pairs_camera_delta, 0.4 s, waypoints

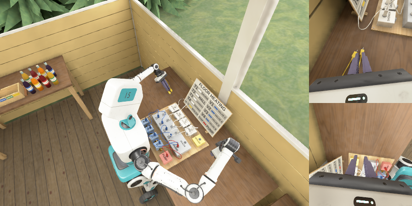R 386 320 1149, -3 40 91, -88 42 -21, 27. L 133 -139 1765, 51 76 41, -63 65 -42, 12. Base. Camera 1383, -8 -59 -80

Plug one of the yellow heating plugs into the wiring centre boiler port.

R: position x=+0 y=+0 z=+0 | L: position x=+6 y=+16 z=+18 rotation rx=+0.2 ry=+0.0 rz=-0.1
